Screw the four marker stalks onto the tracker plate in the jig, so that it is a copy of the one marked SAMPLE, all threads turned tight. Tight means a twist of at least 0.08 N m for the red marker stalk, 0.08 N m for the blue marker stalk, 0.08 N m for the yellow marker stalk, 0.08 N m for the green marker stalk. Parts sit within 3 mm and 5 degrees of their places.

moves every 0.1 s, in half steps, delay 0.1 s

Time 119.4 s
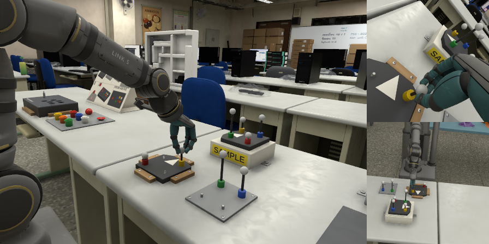C516 R498561412498600500581502559011t511526604i517552605m503548605e432485339

R504498504500578496500t502504499i500497499m500498499
R504498504500546496500t500499500i500501500m500500499
Rm500501500
R502498502498506498500t501499500i500502500m500502500
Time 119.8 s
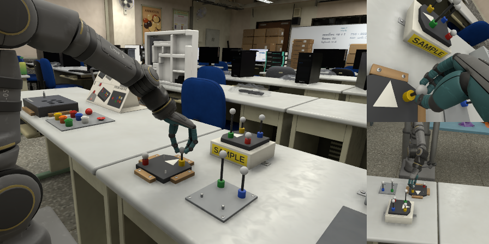C516 R498561412499600501597501523013t510525604i517553605m503548605e433485342

Rt501498500i500502500m500502500
Rt501496500i500505500m500505500
Rt502494500i500505500m501510500
R502500500t501496500m501510500
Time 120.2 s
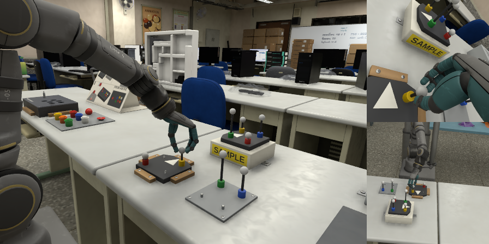C516 R498561413500600500598500521020t511522604i517556605m503552605e434485343

Rt501498500m501506500
hold
Rm500499500
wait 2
R502502498t501503500i500498500m500497500
Rt501505500i500497500m500499500
R502502498t500502500i500499500m500499500
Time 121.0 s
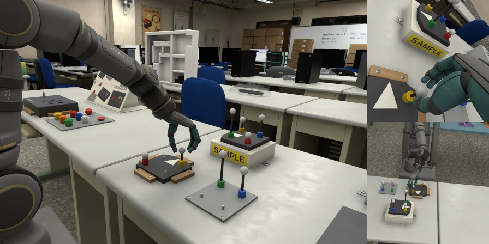C516 R498561413500600500598500521027t512519604i517558605m504558605e434485343

Rt500504500i500495500m500496500
Rt500504500
Ri500495500m500496500
R500500500t500499500i500495500m500496500
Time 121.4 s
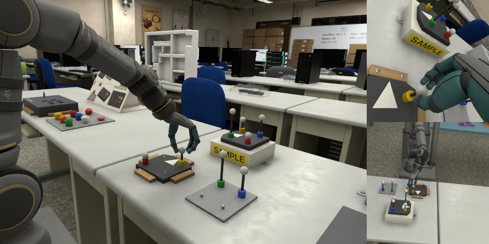C516 R499561412500600500598500521019t513523604i517554605m504555605e434485343

Rt500498500i500495500m500496500
Ri501500500m500496500
Ri500501500m500495500
Rm500496500
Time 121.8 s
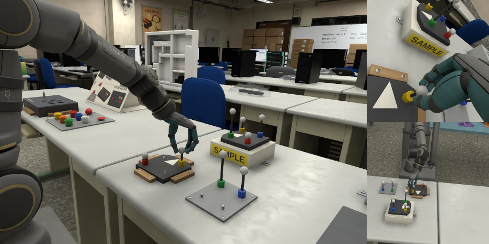C516 R498561412500600500598500521016t513522605i518551606m504550605e434485343

Rt500502500i500499500m500499500
Rt501509498i500493498m500498499
Rt501513497i500491497m500498498
Rm500497498
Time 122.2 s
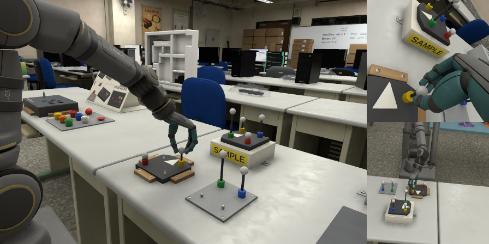C516 R498561412500600500598500521014t513523605i518550605m504549605e434485343

R502500500500508500500t501513496i499492497m500496498
R502500500500542500500t501515496i499491497m500495498
R502500500500584500500t501516495i499490496
R502500500500614500500t502516495i499489496m500494498
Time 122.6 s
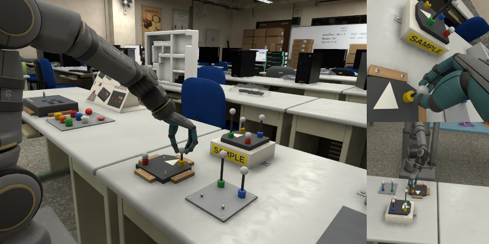C516 R498562412500600500599500515011t513525604i518549605m503549605e434486344

R500498500500620500500t503518493i499488495m500493497
R500498500500590498500t504521493i499487495m501492497
Rt505523491i499486494m501491496
hold
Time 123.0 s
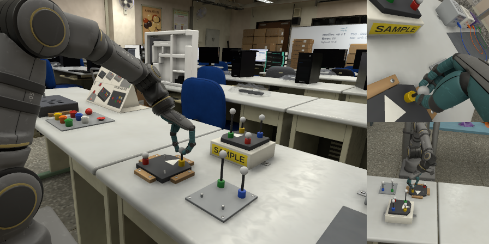C516 R499561412500600500589500455010t510526604i517548605m503549605e439489356

Rt507523491
hold
hold
R500500500500506502500t509522491
R500500500500510502500
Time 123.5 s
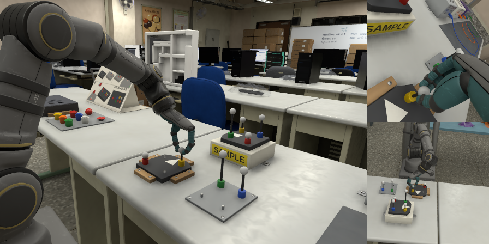C516 R499562412501600500585500448010t509526604i516548605m504549605e440490358

R500500500500522502500
R500500500500532500500
R500500500500538500500
R498500500500540500500
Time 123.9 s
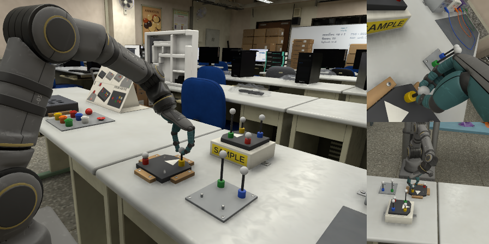C516 R499562412500600500580500440010t509526604i516548605m504549605e441491360

R498500500500530500500
Rt510523491
hold
hold
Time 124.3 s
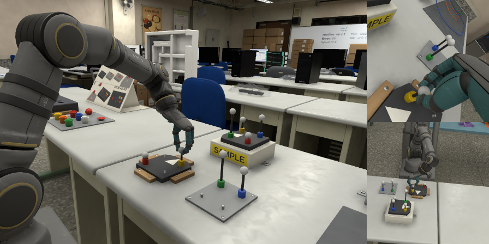C516 R499561412500600500568500427010t509526604i516548605m504549605e442493363

hold
R500500500500510502500
R500500502500518502500
R500500502500518502500
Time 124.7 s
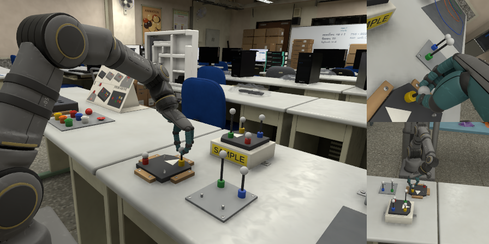C516 R499561412500600500567500426010t510526604i516548605m504549605e443494364

R498500500500512500500t511522491m500490495
R498500500
hold
hold
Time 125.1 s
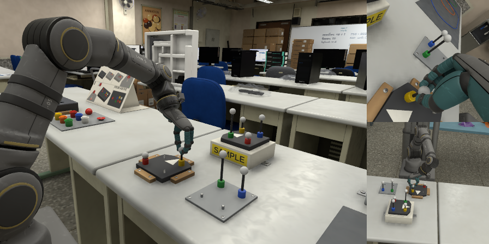C516 R499562412500600500561499421010t511526604i516548605m503549605e443495365

Rt507517494i500489496m501493497
Rt502506499i500496499m500497499
Rt500499500i500501500m500501500
Rt500499500i500501500m500501500
Rt500498500i499502500m500501500
Rt500497500i499502500m500501500
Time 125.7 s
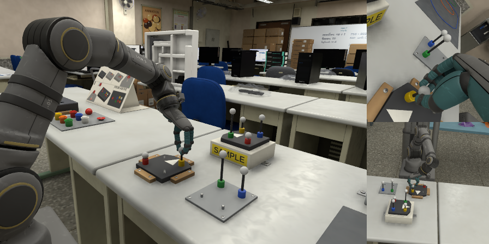C516 R499562412500600500561499420013t511525604i517550605m502551606e443495365

Rt500494500i499506499m500506499
Rt501495500i500508499m501508499
Ri501508500m501508499
Ri502505500m501504500
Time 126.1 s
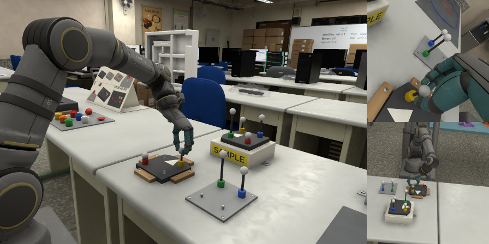C516 R498562413500600500560500420023t511520604i516556605m502556605e443495366

Rt501500501i501501501m501500501
Rm500499500
Rm500499500
Ri500499500
hold
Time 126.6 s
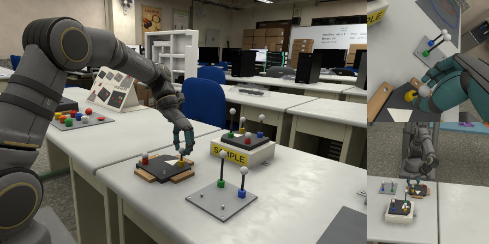C516 R498562412500600500560500420027t512520605i517560606m503559605e443495365

hold
R506468494500480500500
R515436485500456500500
R537420464502424500500
R558424446502400500500
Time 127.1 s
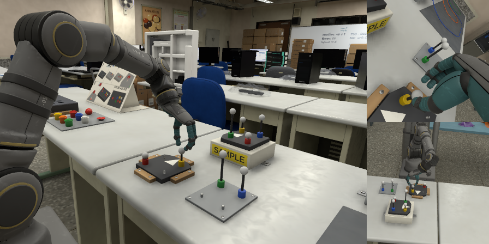C516 R500556411500600500571500430027t512520605i517559605m503559605e442493362

R575446425500384500500
R585468416500378498500
R583486416500384498500
R577494423500396498500
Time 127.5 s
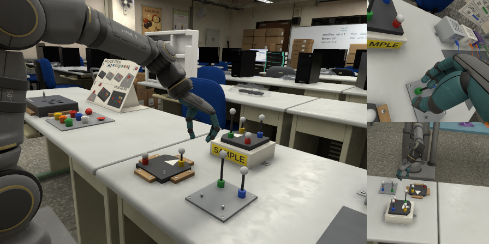C516 R512547400499600500599501488027t512520605i517559605m503559605e436486344

R571496429500404498500
R569498433502410498500
R569498433502414498500
R567502437502416496500
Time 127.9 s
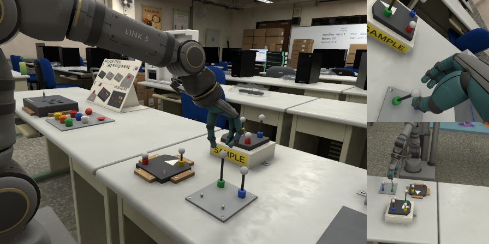C516 R523547388498600500591502542027t512520605i517559605m503559605e434485337

R562514445502420496500
R550520458502432496500
R531516475502456498500
R516508489502478498500
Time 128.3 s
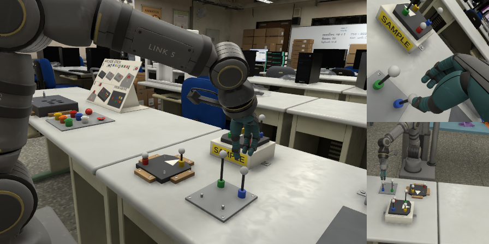C516 R532549379499600499566501575027t512520605i517559605m503559605e442486340

R504502498
hold
hold
R500516500
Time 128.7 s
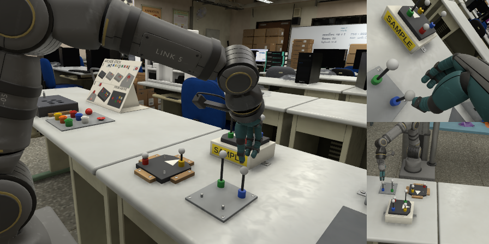C516 R533550378500600500561500579027t512520605i517559605m503559605e444487341

R500530500
R500538500
R500536500t500502500i500498500m500498500
R500530500t501505499i500497500m500499500
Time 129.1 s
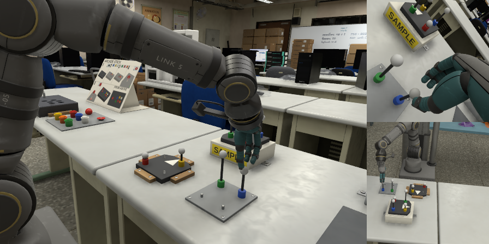C516 R533554378500600500561500579027t512520605i517559605m503559605e445487342

R500522500t500501500i500498500m500498500
hold
Rt500499500
hold
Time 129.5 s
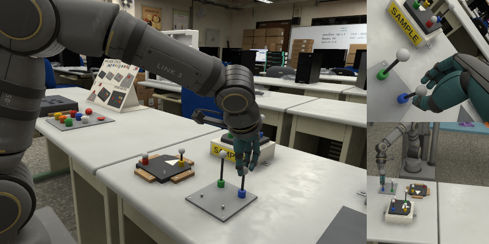C516 R533558378500600500561500579023t513522605i517557605m503557605e446488342

Rt500503500i500497500m500498500
Rt500505500i500495500m500495500
Ri500495500
Rt500505500i500494500m500495500
Rt500499500i500499500m500495500
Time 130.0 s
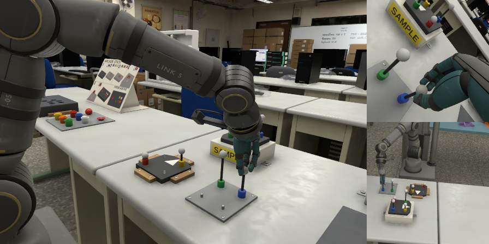C516 R533558378500600500561500579016t513525605i517553606m503553605e446488342

Rm500495500
Rt500500499m500495500
Rt500506499i500495499m500500499
Rt500508498
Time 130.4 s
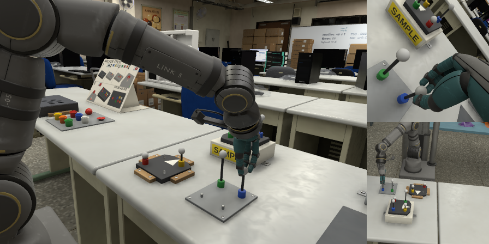C516 R533558378500600500561500579015t513523605i517552606m503549606e446488342

R502494500
R502486500
R502472500t501505499m500499500
R500466500
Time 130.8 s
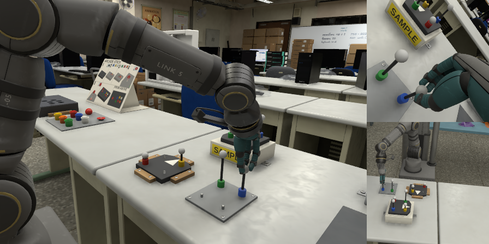C516 R533557378500600500561500579013t512526604i518552606m503551605e446488342

R500472500
hold
hold
hold
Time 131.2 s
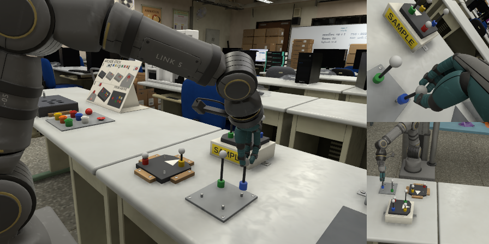C516 R533553378500600500561500579013t512525604i518552606m503551605e445487342

hold
R500464500
R498428502500496500500
R492396504500482500500
R480390509500460500500
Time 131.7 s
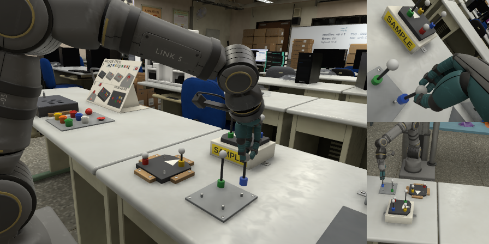C516 R533548378500600500561500579013t512525604i518552606m503551605e444487341

R451412522500430500500
R420440537500402500500
R396470548500386500500
R386486553500378502500
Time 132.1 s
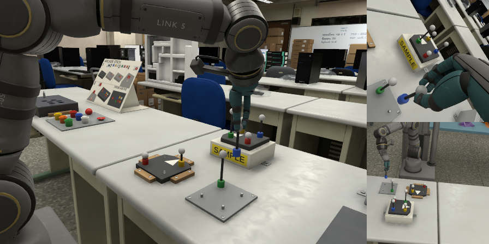C516 R526533381500600500532500595013t512525604i518552606m503551605e444487341

R382498553500374502500
R382506553500374502500
R382520553500374502500
R388536551500374502500
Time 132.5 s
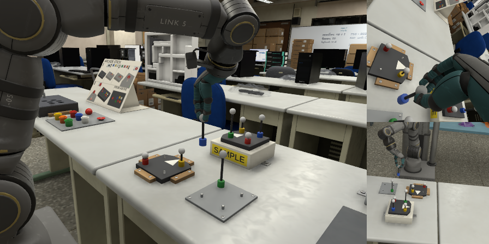C516 R507531390501600499463501593013t512525604i518552606m503551605e445488343

R402558544500376502500
R421576535500384504500e518516549
R447580524500410504500
R473574513500440502500
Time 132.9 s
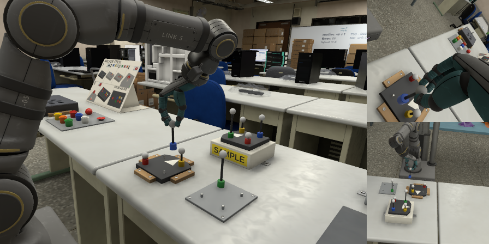C516 R490539398501600500411501546013t512525604i518552606m503551605e448489349

R488550505500468502500
hold
hold
hold
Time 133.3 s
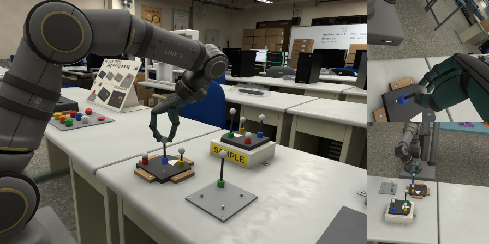C516 R487549399500600500402500521013t512525604i518552606m503551605e450491353

hold
R500512500
R500522502
R500526502
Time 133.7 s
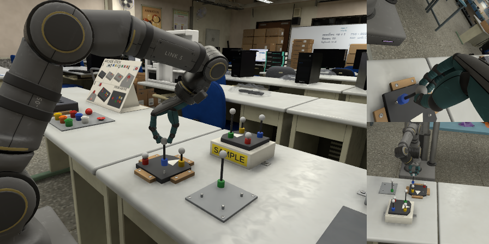C516 R487550399499600500402500521013t512525604i518552606m503551605e450491353

R500522502
R500514500
R502508500
R502506500
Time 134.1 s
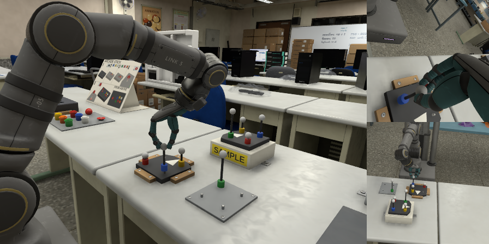C516 R487554400499600500402499521013t512525604i518552606m503551605e450492354

R502508500
hold
hold
hold
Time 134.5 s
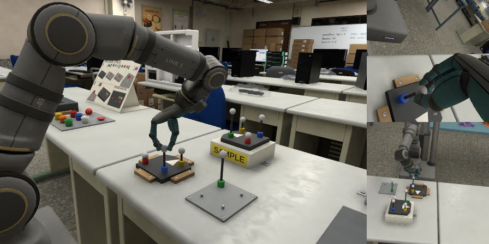C516 R487555400500600500402500521013t512525604i518552606m503551605e451492354

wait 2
R500502500
hold
R500504500
hold
R500502500
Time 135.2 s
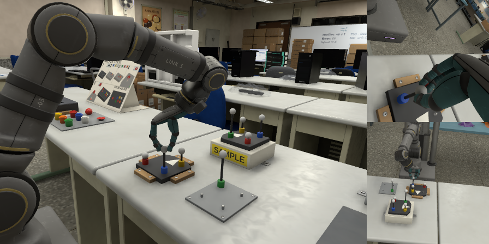C516 R487555400500600500402500521013t513525605i518551606m503550605e451492354

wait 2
Rt502509498i499493498m500498499
R500502500500506500500t502514496i499490496m500496498
R500502500500542500500t502515495
R500500500500582498500t502515496
R500500502500614500500
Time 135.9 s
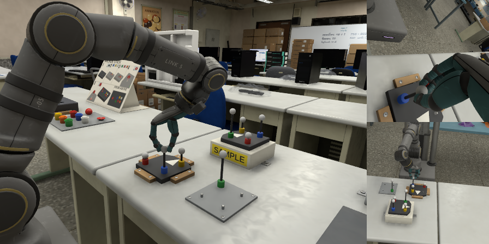C516 R487556400500600500404500527012t513525604i517550605m503549604e450491353

R500500502500628500500t502510498i500493498m501499500
R502500502502632500500t502512497i500492498
R502500502502632500500t502514496i500491497m501498500
R502500502502632500500t502516495m500497499
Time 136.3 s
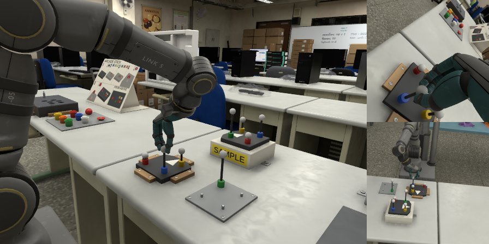C516 R487556400500600499442501582012t512525605i518550605m504549605e440486343

R502500502500632502500
R502500502500632500500t503515496
R502500502502630500500i499491497
R502500502502628498500
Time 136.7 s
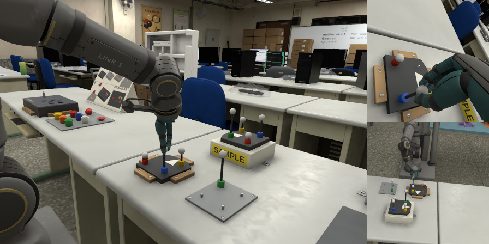C516 R487556400499600499515502599011t511526605i518550605m503549605e426484331

R502500502502624498500
R504500504500624498500
R504500502500626498500
R504502502500630498500t505514495i499490496e451516582
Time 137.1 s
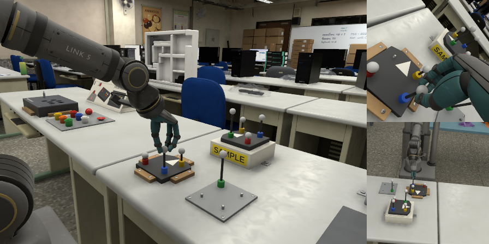C516 R487556400498600500577501564011t511526605i518550606m503550605e414486330

R504502502498632496500
R504502500498634498500e504512594
R504500500498634498500e522514599
R504498500498634498500
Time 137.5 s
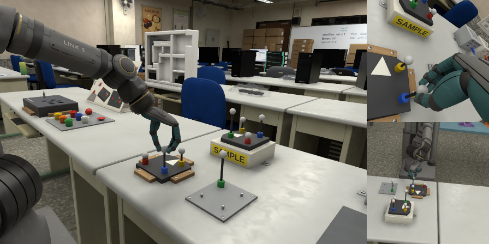C516 R487556400499600500600501495011t512526604i518550605m503550605e408488344

R504498498498634498500
R502500498498632500500
R500502498498630502500t503512497i499491497
R500504500500596502500t501505499i499496499m500499500
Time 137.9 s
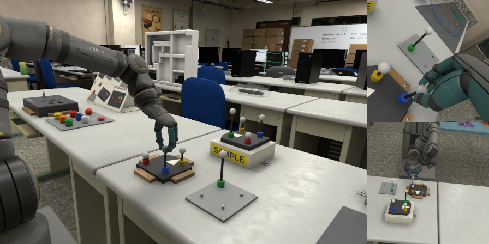C516 R488555400501600500568500426011t513526604i518551605m503550605e412494364

R500502500500556502500t500499500i500501500m500501500
Rt500499500i500501500
Rt500498500i500502500m500502500
Rt500498500i500502500m500503500
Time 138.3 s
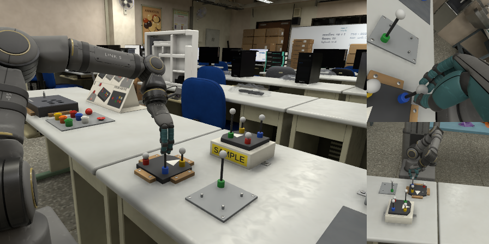C516 R487556399500600500531500405014t512525604i518552606m503551605e415501375

Rt500495500i500505500m500505500
Ri500506500m500507500
R502500500
hold
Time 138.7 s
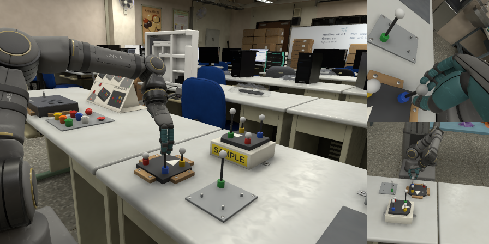C516 R487556400500600500531500405022t512521604i518557606m503555605e415501375

hold
hold
R502498500500496500500
R502498500500462500500
R502498500500418500500e475454425
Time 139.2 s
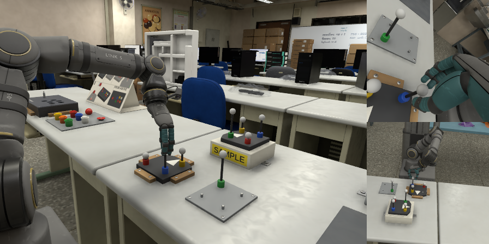C516 R487556400500600500532500405027t512520604i518559606m503559605e415501375

R500496500500382500500
R500498500500366500500
R500504502498360500500e480452369
R500508502498358500500
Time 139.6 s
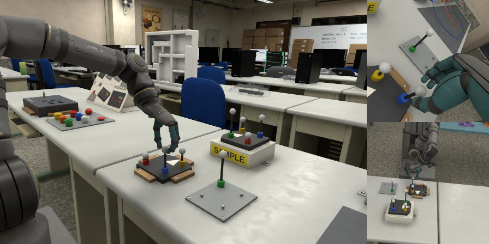C516 R488555400500600501583500444027t512520604i518559606m503559605e411492360

R498506504500356500500
R498502502500356500500
R498500502502360500500
R500498500502368498500
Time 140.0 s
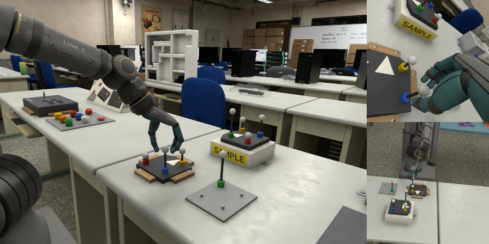C516 R487556400499600499597501523027t512520604i518559606m503559605e409488340

R502498500502376498500
R504498500502378498500
R504500500500378500500
R504500500502372500500
